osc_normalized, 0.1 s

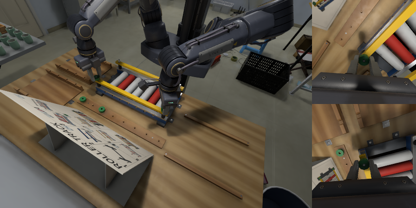R 549 -199 910, 0 -1 -100, -98 18 -1, 27. L 541 161 911, -1 1 -100, -79 -61 0, 27. Camera 878 279 1372, -57 -27 -77, -50 86 7

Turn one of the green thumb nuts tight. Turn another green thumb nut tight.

[0.000, 0.000, 0.000, -0.002, -0.001, 0.004, 0.24, 0.000, 0.000, 0.000, 0.001, 0.003, 0.004, 0.23]
